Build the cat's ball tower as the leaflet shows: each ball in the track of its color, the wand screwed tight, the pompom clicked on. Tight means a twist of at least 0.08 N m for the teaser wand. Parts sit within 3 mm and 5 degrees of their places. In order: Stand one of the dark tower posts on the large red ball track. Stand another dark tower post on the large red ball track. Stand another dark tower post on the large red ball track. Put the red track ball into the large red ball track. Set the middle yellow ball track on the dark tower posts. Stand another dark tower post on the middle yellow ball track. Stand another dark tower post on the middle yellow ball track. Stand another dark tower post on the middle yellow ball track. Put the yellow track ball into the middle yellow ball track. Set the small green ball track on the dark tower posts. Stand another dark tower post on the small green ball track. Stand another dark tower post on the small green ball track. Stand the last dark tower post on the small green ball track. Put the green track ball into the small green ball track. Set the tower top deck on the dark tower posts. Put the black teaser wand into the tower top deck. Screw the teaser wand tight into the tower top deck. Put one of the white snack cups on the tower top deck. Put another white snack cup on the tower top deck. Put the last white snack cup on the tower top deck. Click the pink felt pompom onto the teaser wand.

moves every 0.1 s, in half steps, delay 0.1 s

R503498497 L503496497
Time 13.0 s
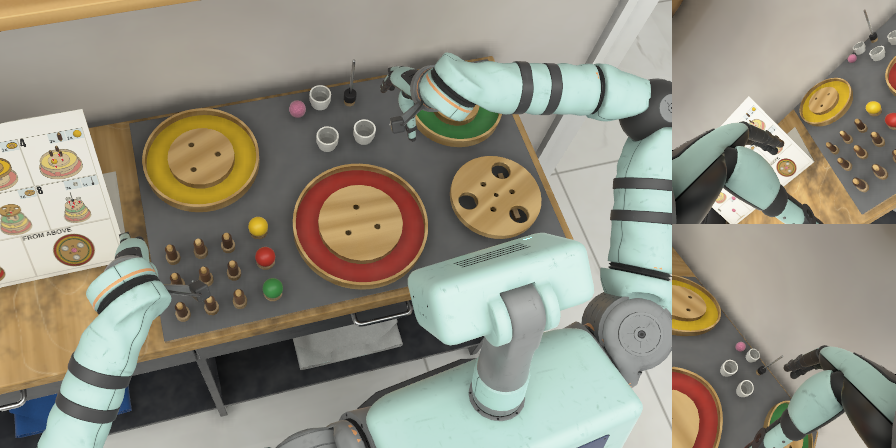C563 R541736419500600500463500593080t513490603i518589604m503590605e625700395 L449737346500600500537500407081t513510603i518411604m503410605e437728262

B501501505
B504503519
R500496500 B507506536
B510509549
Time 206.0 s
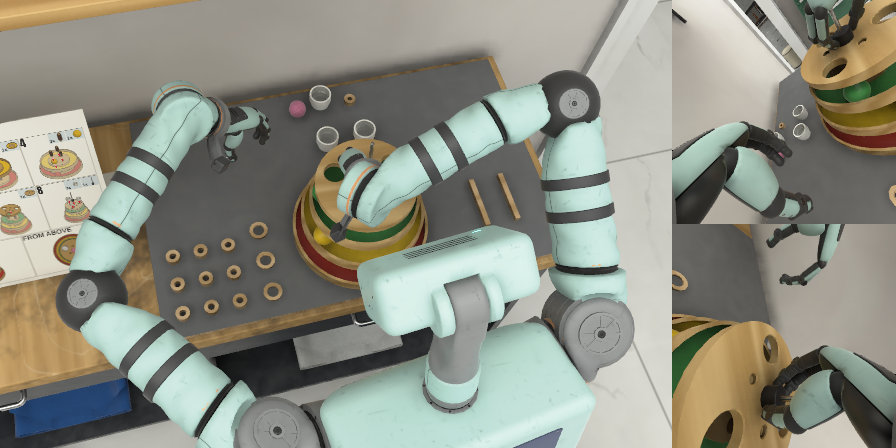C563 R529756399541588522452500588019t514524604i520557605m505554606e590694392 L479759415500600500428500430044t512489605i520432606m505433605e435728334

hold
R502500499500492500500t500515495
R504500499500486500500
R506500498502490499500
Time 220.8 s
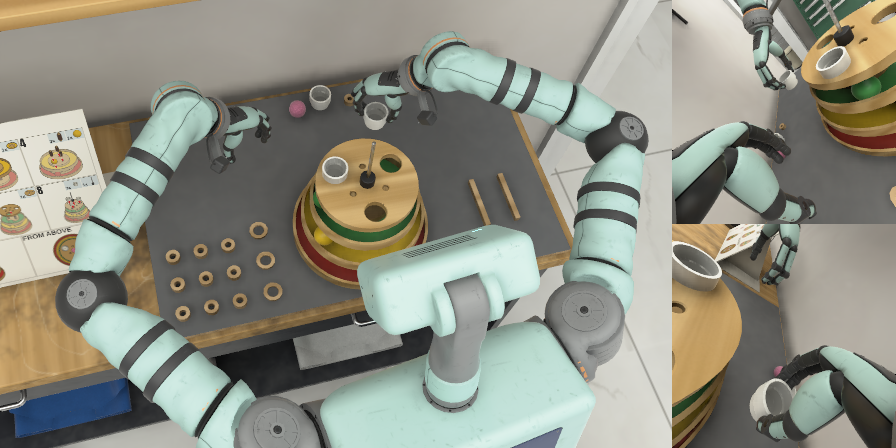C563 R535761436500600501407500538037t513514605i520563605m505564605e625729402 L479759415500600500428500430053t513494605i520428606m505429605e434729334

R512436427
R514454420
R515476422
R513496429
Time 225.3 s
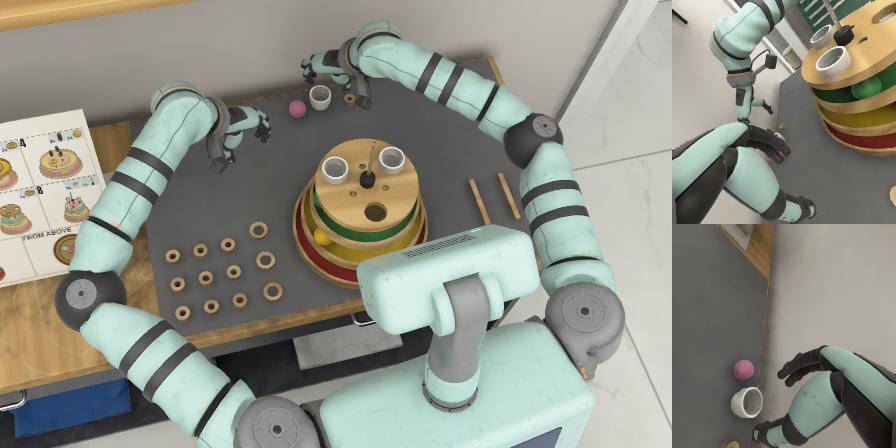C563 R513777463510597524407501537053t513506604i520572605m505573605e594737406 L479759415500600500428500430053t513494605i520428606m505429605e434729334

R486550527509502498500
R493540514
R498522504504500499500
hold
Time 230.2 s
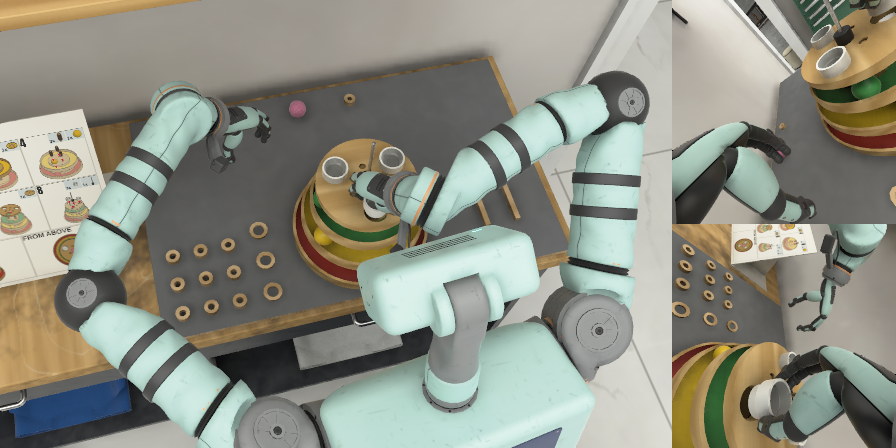C563 R532750386519595525420501560037t512514605i520564606m505564606e609696395 L479759415500600500428500430053t513494605i520428606m505429605e434728334

R503504497498500501500
R504510499497500503500
R503512500
R502510499t501509499i500496499
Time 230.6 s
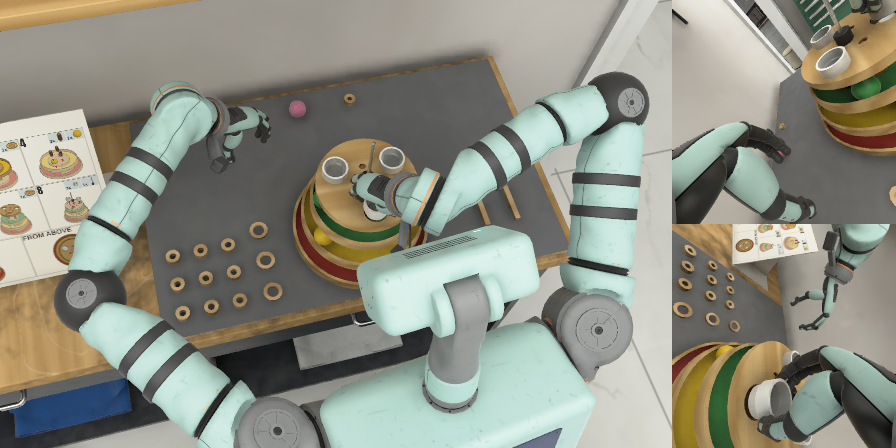C563 R533752386518596523420501560037t512514605i520564606m505564606e609698395 L479759415500600500428500430053t513494605i520428606m505429605e434728334

R500510497
R500510497
R503510497
R503510497
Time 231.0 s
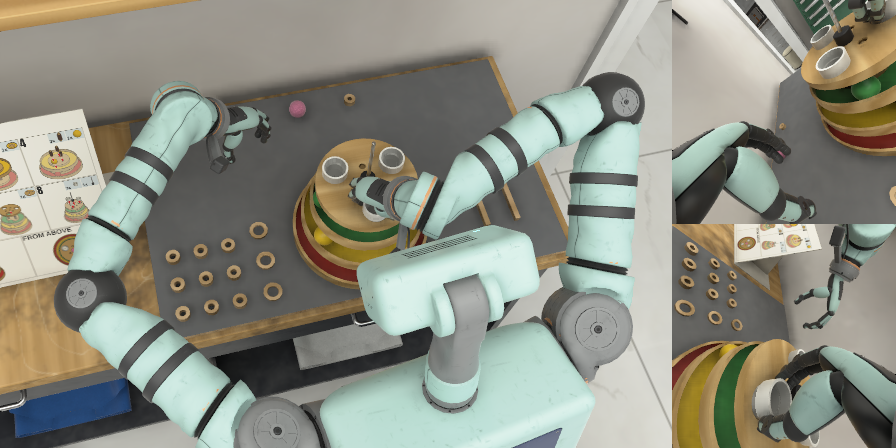C563 R532755386518596523420501560037t512514605i520564605m505564606e608699396 L479759415500600500428500430053t513494605i520428606m505429605e434728334

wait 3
Rt501504500i500498500m500498500
R502496499t500499500i500499500m500499500
R502494499i500501500m500501500
R500492497t500499500i500502500m500502500
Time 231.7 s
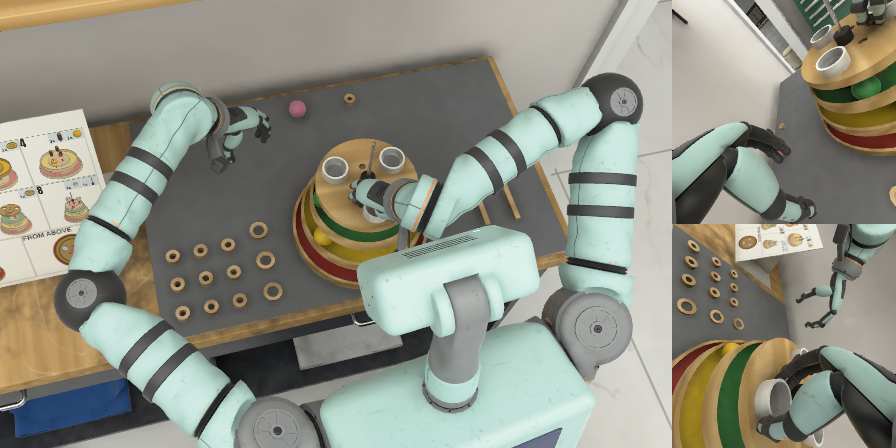C563 R533756386518596523420501560039t512513605i520564605m505565606e608700396 L479759415500600500428500430053t513494605i520428606m505429605e434728334

R500478497t500498500i500503500m500503500
R500466500t500497500i500503500m500503500
R489460509498504504500t500495500i500505500m500506500
R477462522494508505500
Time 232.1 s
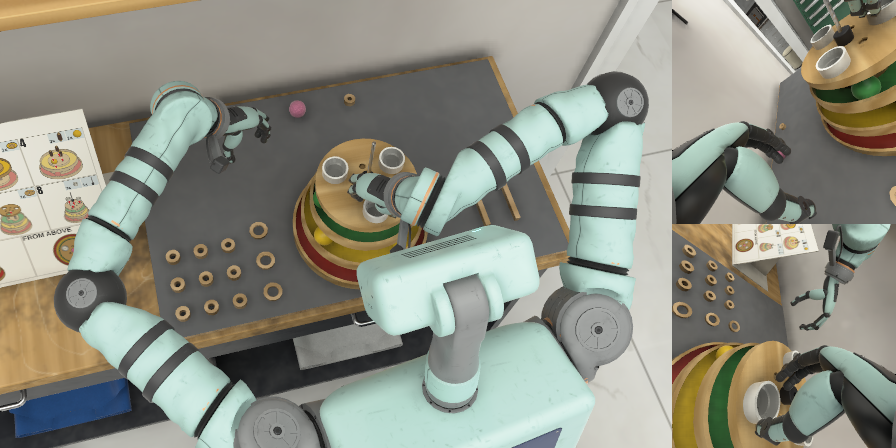C563 R532751386518596523420500560045t512510605i520568605m506568606e609698395 L479759415500600500428500430053t513494605i520428606m505429605e434728334

R460472542492510506500t501497500m500503500
R444480558492512509500
R435484566491514511500
R432486568491516511500
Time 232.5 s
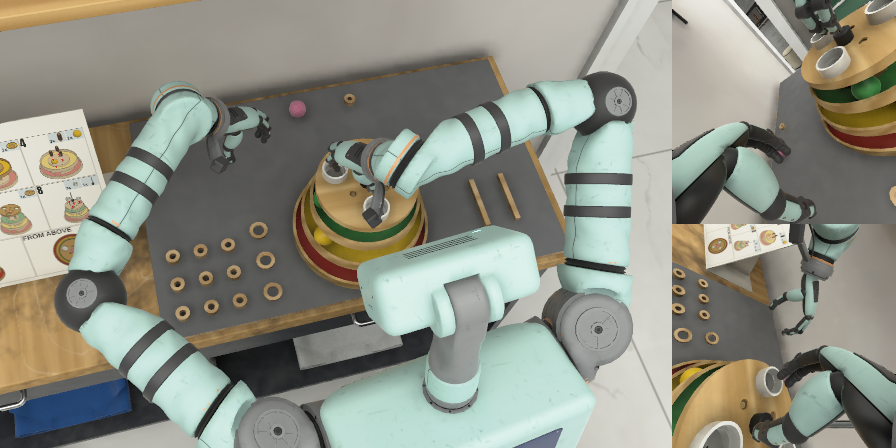C563 R521746396514598515426501567052t513507605i520571605m506572606e605699396 L479759415500600500428500430053t513494605i520428606m505429605e434728334

R433492573492516512500
R438498576490516513500
R447512579490516513500
R456526582493516514500
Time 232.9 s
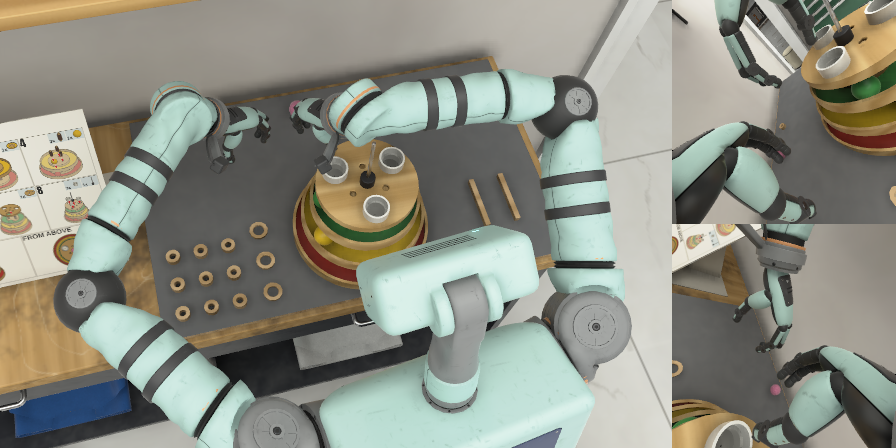C563 R507745413508600505434502576052t513507605i520571605m506572606e595704398 L479759415500600500428500430053t513494605i520428606m505429605e434727333

R471540583495516515500
R483552582495516515500
R494562579495516515500 L503496497
R501566575495516515500
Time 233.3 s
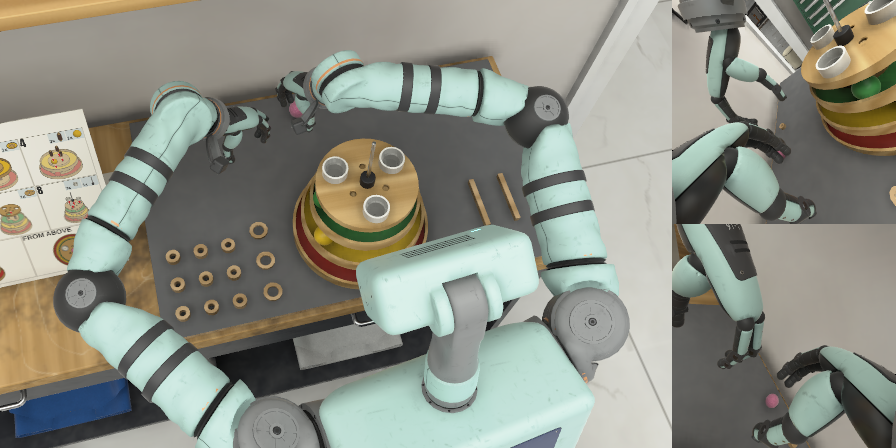C563 R500755431499600498444501583052t513507605i520571605m506572606e588715401 L479759415500600500428500430053t513494605i520428606m505429605e434727333

R505568574495516515500
R504568573495516515500
R504568573495516515500
R504568570495516515500
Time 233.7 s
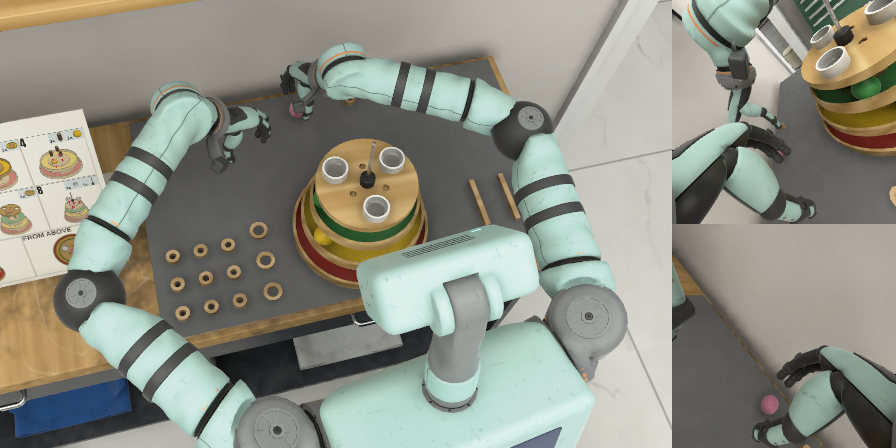C563 R500770448488599493455501589052t513507605i520571605m506572606e587727404 L479759415500600500428500430053t513494605i520428606m505429605e434727333

R503562563496516514500
R503556553498514513500
R503548534499508508500
R504540517501506504500
